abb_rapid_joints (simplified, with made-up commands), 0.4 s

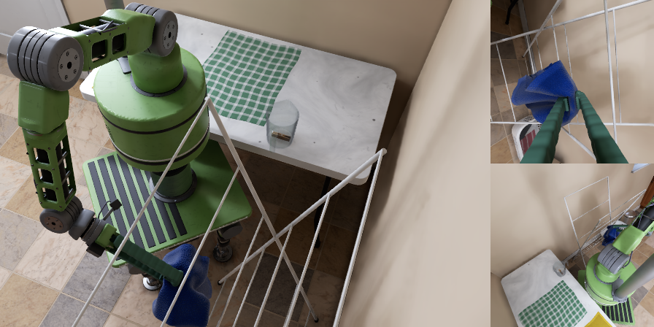R joints 134 55 107 80 59 111, -98 -567 225, 60 -60 -53, 37 -37 85, 15. Torso joints 99. Camera -103 -1035 1355, 24 52 -82, 92 -40 1
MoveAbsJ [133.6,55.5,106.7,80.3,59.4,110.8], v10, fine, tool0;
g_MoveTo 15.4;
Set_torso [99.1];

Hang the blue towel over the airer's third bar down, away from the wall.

MoveAbsJ [126.5,55.9,106.0,85.8,54.5,112.6], v200, fine, tool0;
g_MoveTo 9.4;
